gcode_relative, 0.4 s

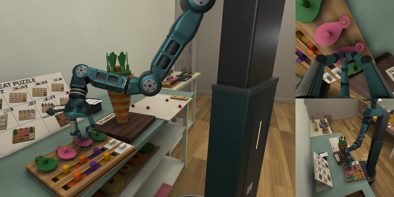R 315 387 834, 0 0 -100, 64 -77 0, 8, tips 0 -13 152, 10 6 152, -11 6 152. Base. Camera -342 604 1185, 72 -62 -30, -66 -75 -3

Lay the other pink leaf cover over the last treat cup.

G91 G1 X-0.7 Y-0.9 Z-12.5 A0.0 B0.0 C0.0 S0.0
M100 (index) 0.9 0.0 0.0
